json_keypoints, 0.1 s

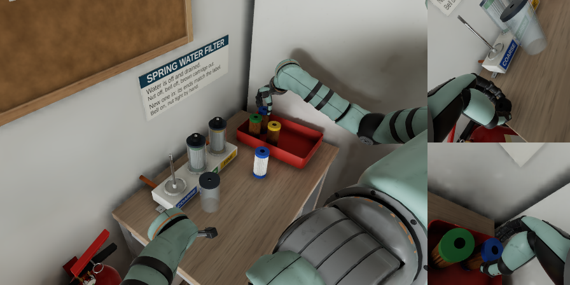R 618 -205 109, 0 0 -100, 98 -20 0, 51, tips 13 7 105, 18 70 105, 3 70 105. L 368 303 39, 0 0 -100, -99 14 0, 21, tips 11 -23 104, 19 -56 105, 3 -56 105. Base. Camera -13 420 670, 65 -42 -64, -55 -84 -1
{"right": {"points": [618.0, -204.8, 228.6, 583.6, -198.1, 108.5, 652.9, -212.2, 108.7], "thumb": [13.0, 7.1, 104.6], "index": [17.9, 70.4, 105.4], "middle": [3.3, 70.3, 105.3]}, "left": {"points": [368.6, 302.5, 158.6, 348.1, 305.6, 38.7, 388.4, 300.0, 38.6], "thumb": [11.1, -22.6, 103.9], "index": [18.7, -56.3, 105.1], "middle": [2.6, -55.6, 104.6]}, "base": [0.0, 0.0, 0.000]}

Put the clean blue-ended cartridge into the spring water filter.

{"right": {"points": [604.6, -192.8, 259.1, 562.6, -185.8, 139.0, 646.9, -200.7, 139.2], "thumb": [13.1, 0.0, 104.5], "index": [17.9, 78.6, 105.3], "middle": [3.3, 78.2, 105.3]}, "left": {"points": [368.4, 302.7, 158.4, 355.4, 304.7, 38.5, 380.7, 301.2, 38.4], "thumb": [14.1, -43.6, 97.0], "index": [16.6, -39.3, 99.2], "middle": [3.2, -50.4, 103.0]}, "base": [0.0, 0.1, 0.000]}
